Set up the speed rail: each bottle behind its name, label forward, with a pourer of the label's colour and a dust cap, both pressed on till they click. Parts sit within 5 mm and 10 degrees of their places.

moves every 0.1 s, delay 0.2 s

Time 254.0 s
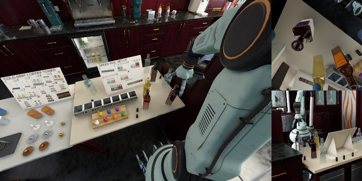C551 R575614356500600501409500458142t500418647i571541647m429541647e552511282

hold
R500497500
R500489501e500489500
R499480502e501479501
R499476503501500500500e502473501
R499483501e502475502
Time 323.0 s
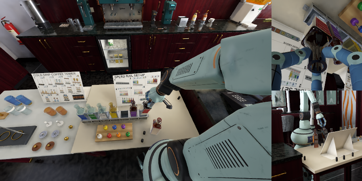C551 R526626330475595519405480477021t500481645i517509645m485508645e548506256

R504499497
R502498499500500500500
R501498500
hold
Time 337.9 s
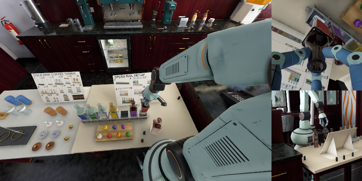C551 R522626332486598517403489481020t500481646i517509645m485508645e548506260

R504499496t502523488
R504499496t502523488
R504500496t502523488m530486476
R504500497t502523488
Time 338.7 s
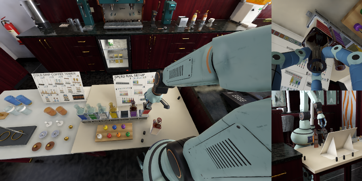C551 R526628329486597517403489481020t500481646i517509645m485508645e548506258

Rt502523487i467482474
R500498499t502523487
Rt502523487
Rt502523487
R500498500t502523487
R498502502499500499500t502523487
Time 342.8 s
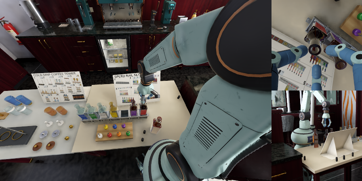C551 R518627337502600500402502481036t500474646i522513646m477513646e542509275

B480530487
B479533485
B478535484
B476536484
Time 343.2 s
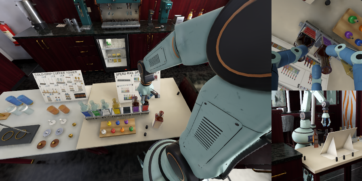C551 R518627337502600500402502481036t500474646i522513646m477513646e542509275

B476536484
B476537483
B477536484
B478534485
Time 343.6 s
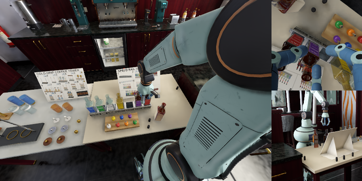C551 R518627337502600500402502482036t500474646i522513646m477513646e542509275

R500500501 B480531486
B482527487
B484524489
B487519491
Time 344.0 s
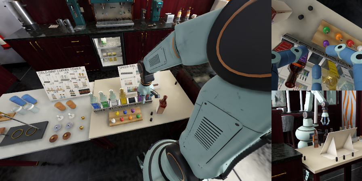C551 R518627337502600500402502482036t500474646i522513646m477513646e542509275

B490515493
B494509496
hold
hold
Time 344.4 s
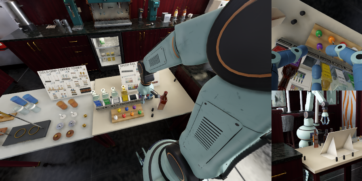C551 R518627337502600500402502482036t500474646i522513646m477513646e542509275

hold
hold
hold
hold
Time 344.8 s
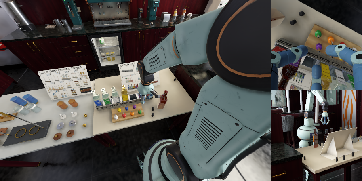C551 R518627337502600500402502481036t500474646i522513646m477513646e542509275

hold
R506498504t500494500i505503500m496503500
R514496508500501500500t500493500i506503500m495503500
R527493514500503500500
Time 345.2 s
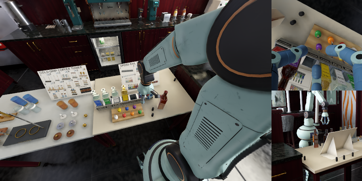C551 R518627337502600500402502482036t500474646i522513646m477513646e542509275

R538491520500504500500
R546491526500506501500
R551492528500509501500
R552497529500510500500
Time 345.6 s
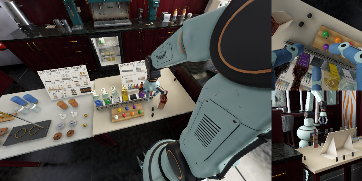C551 R529624343502600500401502485048t500467646i528516646m472516646e544509276

R551503528501510499500
R544514524501509499500
R535523519500508500500
R522523513500505500500
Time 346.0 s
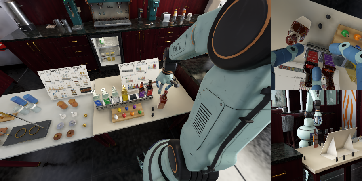C551 R551623355500600500400500499049t500467646i528516646m472516646e547511284

R510517506
R503509502501501499500
hold
hold
